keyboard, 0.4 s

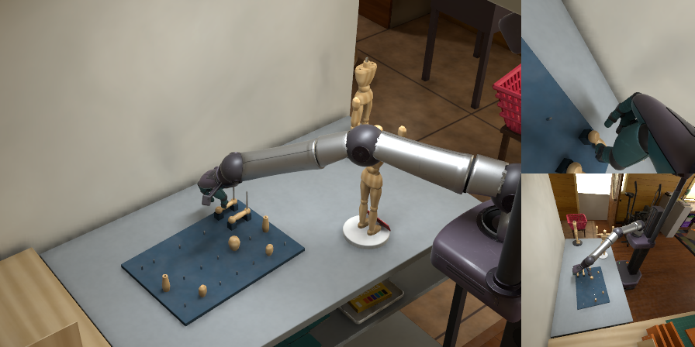R -117 1444 1748, 19 95 24, -78 0 63, 16, tips 15 25 124, 15 69 126, 6 44 74, -10 40 66, -21 39 60. Base. Camera 1517, 0 61 79, 100 0 0

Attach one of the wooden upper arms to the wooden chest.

> d1 f5 x1
